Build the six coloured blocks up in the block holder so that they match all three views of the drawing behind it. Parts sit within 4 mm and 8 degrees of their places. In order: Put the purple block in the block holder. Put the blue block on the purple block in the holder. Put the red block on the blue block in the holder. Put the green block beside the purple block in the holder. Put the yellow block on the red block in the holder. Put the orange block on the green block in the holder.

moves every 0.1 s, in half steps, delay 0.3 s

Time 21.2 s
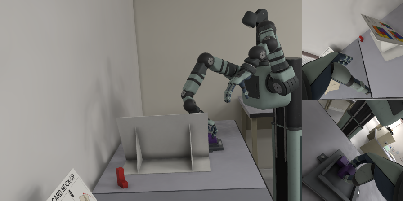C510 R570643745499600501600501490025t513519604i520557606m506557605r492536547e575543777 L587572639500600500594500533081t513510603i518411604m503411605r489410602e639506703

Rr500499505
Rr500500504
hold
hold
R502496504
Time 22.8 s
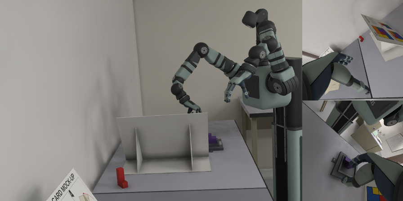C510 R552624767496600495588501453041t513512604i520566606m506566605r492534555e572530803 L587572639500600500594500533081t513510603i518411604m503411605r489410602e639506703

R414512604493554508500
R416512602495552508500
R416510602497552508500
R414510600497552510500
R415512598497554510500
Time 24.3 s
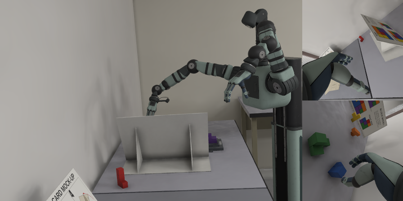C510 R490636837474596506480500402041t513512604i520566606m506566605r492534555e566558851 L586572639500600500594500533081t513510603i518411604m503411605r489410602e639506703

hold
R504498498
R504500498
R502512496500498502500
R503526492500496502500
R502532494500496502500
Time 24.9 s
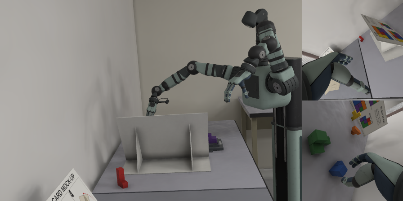C510 R489637837474596506479500402041t513512604i520566606m506566605r492534555e566560851 L586572639500600500594500533081t513510603i518411604m503411605r489410602e639506703

R502528496
R504520500
R504512498
R504504498
hold
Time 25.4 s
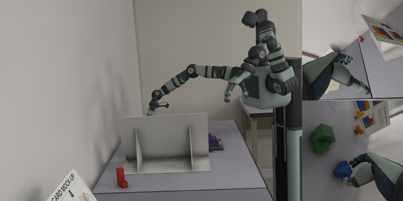C510 R489645836473596505482500402041t513512604i520566606m506566605r492534555e564566851 L586572639500600500594500533081t513510603i518411604m503411605r489410602e639506703

hold
R502498498
Rt500502500i500497500m500498500
Rt500505500i500494500m500495500
Rt500505500m500495500
Rt500505500i500494500m500495500
Rt500504500i500494500m500495500
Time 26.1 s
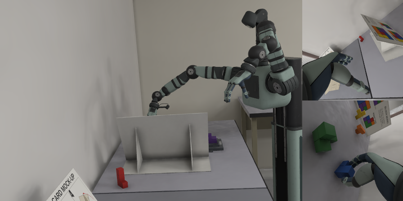C510 R489646836472596505482500402039t513513604i520565606m506565605r492534555e564567851 L586572639500600500594500533081t513510603i518411604m503411605r489410602e639506703

Rt500504500i500494500m500495500
Rt500504500i500494500m500494500
Rt500502500i500498500m500494500
Rt500499500m500494500
Rt500505499i499496499m500498499
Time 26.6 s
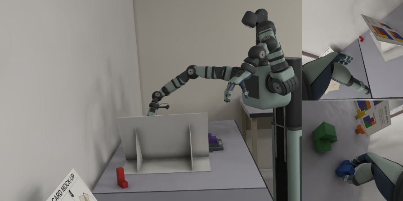C510 R489646836472596505482500402024t513519605i520556606m506557605r492534555e564567851 L586572639500600500594500533081t513510603i518411604m503411605r489410602e639506703

Rt501512497i499493498m499497498r500500498
Rt501518495i499492497m499496497
R504494498t501517496m499495498r500500497
R506478494i499491497m500494497
R513458485r500500498
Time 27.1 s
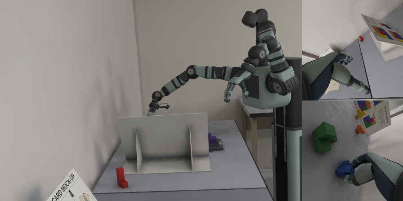C510 R489646836472596505482500402021t513520604i520553606m505554605r492534554e564567851 L586572639500600500594500533081t513510603i518411604m503411605r489410602e639506703

R533442460500498500500r500500498e515416489
R555436436e522394480
R572444417500498500500r500500498e526392468
R583456410e527404460
R585470406500496498500r500501498e527420456
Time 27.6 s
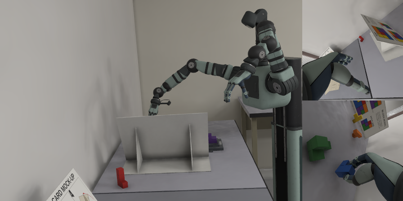C510 R494637831472596505482500402020t512521604i520553605m506554605r492534551e566556850 L586572639500600500594500533081t513510603i518411604m503411605r489410602e639506703

R585478402e525434454
R587484402500496498500e524444454
R587484402
R587484402500498500500t502515496r500501499
R585484402500496500500
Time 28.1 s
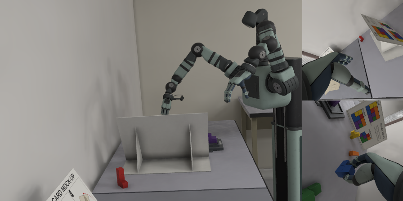C510 R515628806472596505484500401020t512521604i520553605m506554605r492535548e574532839 L586572639500600500594500533081t513510603i518411604m503411605r489410602e639506703

R585486402
R585486404
R585486404500496498500
R585484404
R585486402498496500500
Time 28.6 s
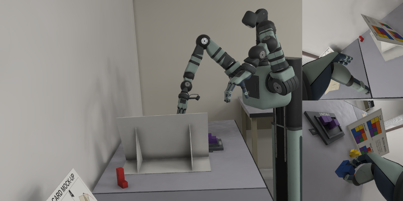C510 R538625780472596504486501401020t513521604i520553605m506554605r492536547e580519825 L587572639500600500594500533081t513510603i518411604m503411605r489410602e639506703

R585488404
R585492404
R583496408500498500500
R570502423e537502439
R555508440498498500500e506510468
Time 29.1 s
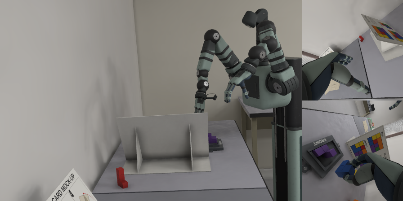C510 R560622754473596503489500401020t513521604i520553605m506554605r492536547e590513804 L587572639500600500594500533081t513510603i518411604m503411605r489410602e639506703

R535510462498498500500e489512485
R517512483e487512489
R506510494e489510491
R504506498e492508493
R504502500
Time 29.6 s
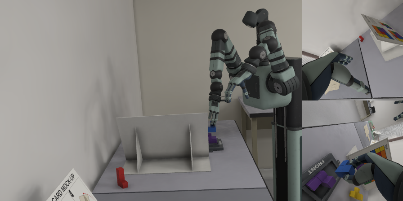C510 R575624737473596503491500400020t513521604i520553605m506554605r492536547e598513790 L587572639500600500594500533081t513510603i518411604m503411605r489410602e639506703

hold
hold
hold
hold
hold
hold
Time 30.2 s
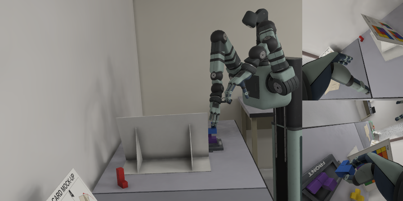C510 R576625737473596503491500400020t513521604i520553605m506554605r492536547e597514788 L587572639500600500594500533081t513510603i518411604m503411605r489410602e639506703

R502512502500502500500e480512499
R502526504e464522499
R502526504500502500500t503516496m499494498e468524496
R502520504e481518491
R502526502e481522483
R502536502e478530478
R502532502e481528483
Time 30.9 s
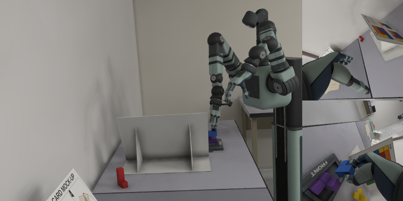C510 R576630737473596503490500401020t513521604i520553605m505554605r492536547e591518787 L586572639500600500594500533081t513510603i518411604m503411605r489410602e639506703

R500522504e485520489
R500516506e486516493
R501518510e482518495
R501520508e478520498
R502518504e476522502
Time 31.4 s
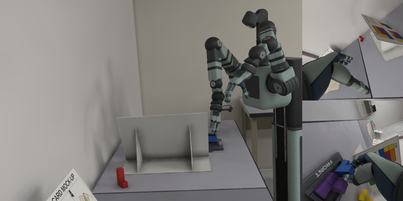C510 R576637737473596503490501401020t513521604i520553605m505554605r492536547e587523784 L587572639500600500594500533081t513510603i518411604m503411605r489410602e639506703

R502516500e478522504
R504512500e482518503
R504506500e488512501
Re494506500
hold
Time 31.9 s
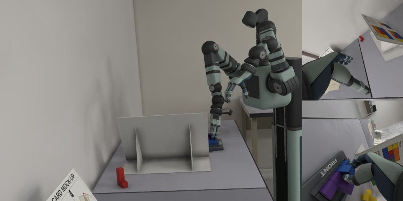C510 R576642738473596503490500401020t513521604i520554605m505554605r492536547e582528783 L587572639500600500594500533081t513510603i518411604m503411605r489410602e639506703

hold
Rt501512497i499493498m500496498
Rt500504499i500498499m500499499
Rt500499500i500501500m500501500
hold
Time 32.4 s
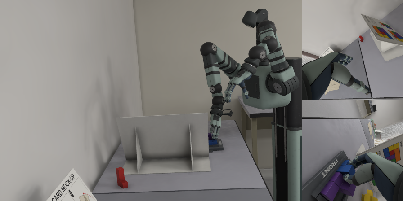C510 R576643738473596503489500401021t513520604i520554605m505554605r492536547e581529784 L587572639500600500594500533081t513510603i518411604m503411605r489410602e639506703

Ri500501500m500501500
Rt501499500i500501500m500501500
Rt501497500i500503500m500503500
Rt500494500i500508500m500507500r500499502
Rt500496500r500499504
Rt499499500r500498505
Rm500502500r500499505
Rt500501500r500500504
R500494504t500501500r500500503
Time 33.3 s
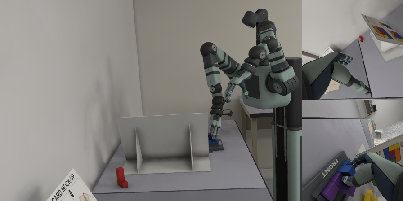C510 R576643738473596503490500401035t513514605i520562605m505561605r492535549e581529783 L587572639500600500594500533081t513510603i518411604m503411605r489410602e639506703

R500476504
R500454506500502500500
R495424516500506500500
R486398527500510498500
R475388544500514496500
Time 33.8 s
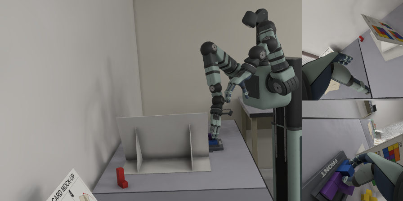C510 R576641738473596503490500401035t513515605i520563605m505563605r492534555e582528785 L587572639500600500594500533081t513510603i518411604m503411605r489410602e639506703

R463394561498520494500
R454406577498528494500
R447418586499532492500
R443430592497532492500
R438440600497534492500e525506618
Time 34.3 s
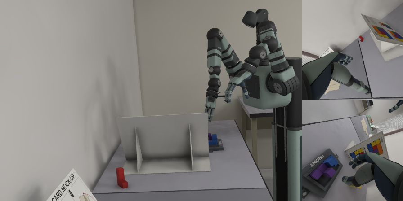C510 R570616746475597506479500402035t513515605i520563605m505563605r492534555e595510806 L587572639500600500594500533081t513510603i518411604m503411605r489410602e639506703

R438448604497536492500e494538642
R436452606497538492500e470570656
R434454607497538492500e467590642
R434456605496538494500e478590611
R436454606494540494500e486582583
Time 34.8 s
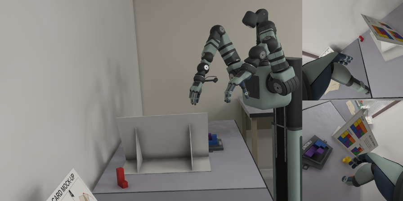C510 R555598771485598509450500413035t513515605i520563605m505563605r492534555e602509839 L587572639500600500594500533081t513510603i518411604m503411605r489410602e639506703

R438452604494538496500e492566558
R436450604496538496500e493552540
R434452605496538496500e486544523
R436454602494538496500e487530513
R443458596494534498500e494508504
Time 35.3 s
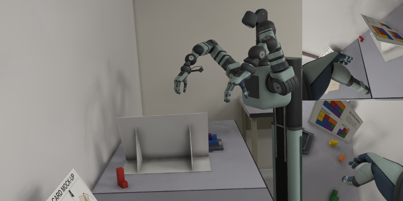C510 R538586799495600506424500436035t513515605i520563605m505563605r492534555e598531868 L586572639500600500594500533081t513510603i518411604m503411605r489410602e639506703

R454466577498528498500e498494496
R470474552500520500500
R484484527
R495492508500504502500
hold
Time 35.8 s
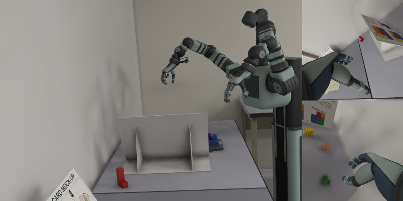C510 R522575825500600500407500462035t513515605i520563605m505563605r492534555e596538872 L586572639500600500594500533081t513510603i518411604m503411605r489410602e639506703

hold
hold
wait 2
R502498496
hold
R504498496
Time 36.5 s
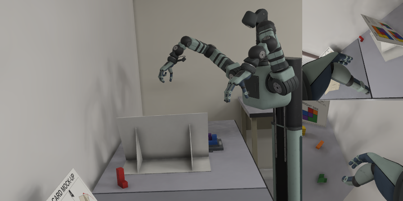C510 R520573828500600500406500467035t513515605i520563605m505563605r492534555e596537872 L586572639500600500594500533081t513510603i518411604m503411605r489410602e639506703

R504498498
hold
B500501498
B501505491
B502511479
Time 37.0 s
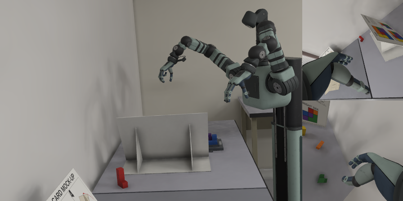C510 R520573828500600500406500467035t513515605i520563605m505563605r492534555e596537872 L586572639500600500594500533081t513510603i518411604m503411605r489410602e639506703

B504518467
B505524457
R502496494502500500500 B506529447
B507533439
B508537432
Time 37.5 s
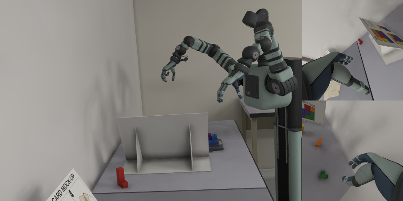C510 R525573833500600500404500474035t513515605i520563605m505563605r492534555e602537871 L578571640500600500597500526081t513510603i518411604m503411605r489410602e636506700

B509540426
B510542423
B510543421
B510543421
B510541423
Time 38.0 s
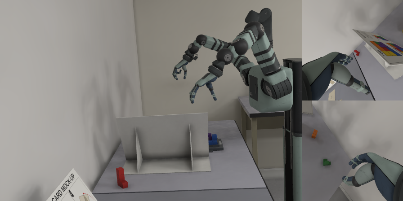C510 R545573845500600500400500498035t513515605i520563605m505563605r492534555e628537864 L549572645500600500600500502081t513510603i518411604m503411605r489410602e621506690

B510540427
R503500501 B509537431
B507533439
B506528448
B505523457
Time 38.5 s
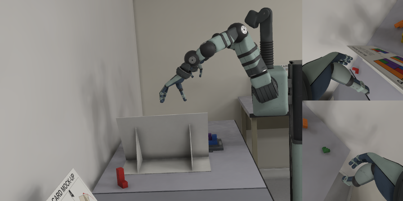C510 R571573853500600500404500526035t513515605i520563605m505563605r492534555e656537847 L518572660500600500596500474081t513510603i518411604m503411605r489410602e600506683

B503517468
B502512479
B501505491
hold
hold
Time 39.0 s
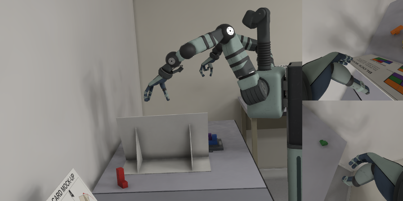C510 R587573854500600500409500542035t513515605i520563605m505563605r492534555e672537832 L502572672500600500591500458081t513510603i518411604m503411605r489410602e585506682

hold
hold
hold
hold
Lr500501500
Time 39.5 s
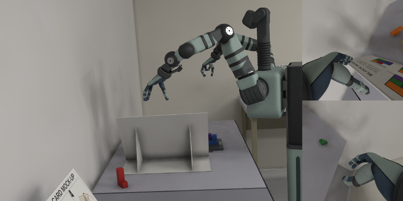C510 R587573854500600500410500543035t513515605i520563605m505563605r492534555e672537832 L503572673500600500590500457081t513510603i518411604m503411605r489410602e585506682

Li501500500r500515501
Li502500500m501500500r500540492
Lm502500500r502552467
Lr502537454
Lr502514465
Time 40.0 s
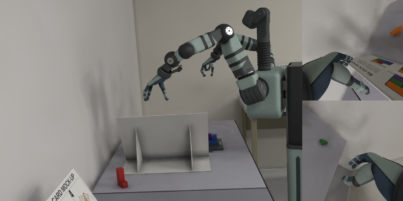C510 R587573854500600500410500543035t513515605i520563605m505563605r492534555e672537832 L502572673500600500590500457081t513510603i518411604m503411605r489420603e585506682

hold
Lr500500496
L500498497t500499500i500504501m500501500
L492490488497504503500t500495501i500508501m500505500r500500499
L481484477493508504500t500492501i500510501m500508500
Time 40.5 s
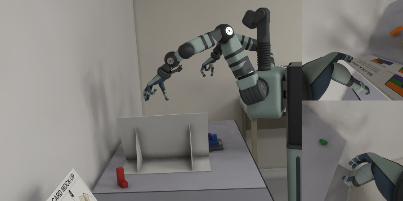C510 R587573854500600500410500543035t513515605i520563605m505563605r492534555e672537832 L502572673500600500590500457081t513511603i520411604m505411605r492466557e585506682

L455496457488516508500t500491501i500510500m500510500
L434516438482522510500t500490500i500510500m500511500
L422536427479526512500t500489500i500510500m500511500
L418546422477528517500t500489500i500504500m500511500
L421554423479528518500t500495500i500504500m500505500
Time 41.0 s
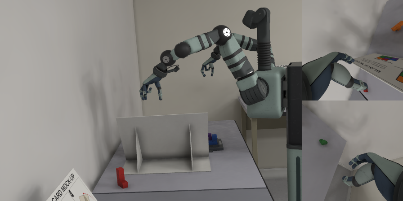C510 R588573854500600500410500543035t513515605i520563605m505563605r492534555e672537832 L495570667496600493586500450067t513501605i520424605m505420605r492466556e581507678

L424558426480528520500t500496500i500503500m500505500
L429568429483526520500t500497500i500502500m500502500
L434578435484524519500t501485498i500507499m500508498r500500498
L442592444486520517500t500499500i500501500m500501500r500500499
L451602452489518515500t500502500r500500501
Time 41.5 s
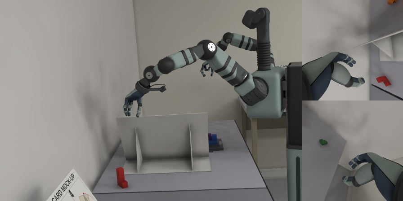C510 R587573854500600500409500543035t513515605i520563605m505563605r492534555e672537832 L471586645475594476569500428044t513489605i520433606m505433605r492466556e558525660

L463610463492514512500r500500501
L473612471493510511500
L483606480496506508500
L492588488498504504500
L499564496
